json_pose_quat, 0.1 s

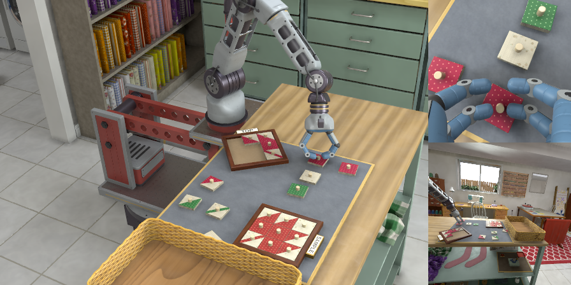R 826 -285 34, 20 -42 -88, -90 -44 0, 19, tips 18 -17 130, 18 18 130, -18 16 130, -18 -17 130. Base. Camera 1345 -1745 1154, -44 70 -56, 87 50 -6
{"arm": {"position": [0.826, -0.285, 0.034], "rotation": [0.130, 0.822, -0.515, 0.204], "gripper": 0.019, "thumb": [0.018, -0.017, 0.130], "index": [0.018, 0.018, 0.130], "middle": [-0.018, 0.016, 0.130], "ring": [-0.018, -0.017, 0.130]}, "base": [0.000, 0.000, 0.000]}

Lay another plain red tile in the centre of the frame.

{"arm": {"position": [0.826, -0.285, 0.027], "gripper": 0.013, "thumb": [0.018, -0.015, 0.130], "index": [0.018, 0.014, 0.130], "middle": [-0.018, 0.011, 0.130], "ring": [-0.018, -0.012, 0.130]}}
